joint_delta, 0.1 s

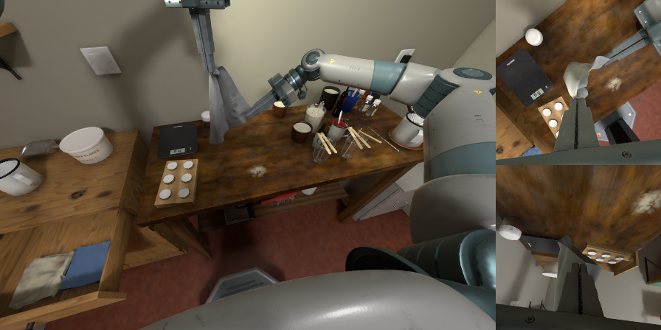R joints 94 52 -96 91 -38 57 -68, 646 -159 321, 0 83 -56, -100 0 0, 2. L joints 121 4 -96 64 119 -99 33, 634 -42 499, 1 -1 -100, -47 -88 1, 1. Torso joints 708. Base. Head -14 50. Camera 131 -21 675, 61 -16 -77, -25 -97 0

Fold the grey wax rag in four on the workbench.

R567486466482444560560499 L478510515506476503391499 B500500500 E500500
